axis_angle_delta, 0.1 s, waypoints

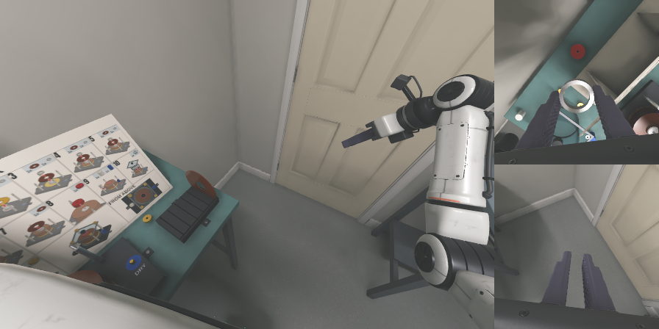R 665 -201 1029, 45 35 -82, 61 -79 0, 18. L 182 701 1173, 0 0 -100, 53 -85 0, 51. Base. Head 15 45. Camera 150 21 1367, 68 18 -71, 25 -97 0

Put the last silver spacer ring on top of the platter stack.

right position: 0.0 0.1 0.1; rotation: 0.60 -0.73 -0.33 0.8
left position: -0.2 0.0 0.1; rotation: -0.29 -0.74 -0.60 0.5; gripper: 4.1
base: -7.1 -0.6 9.7
head: -0.6 0.0
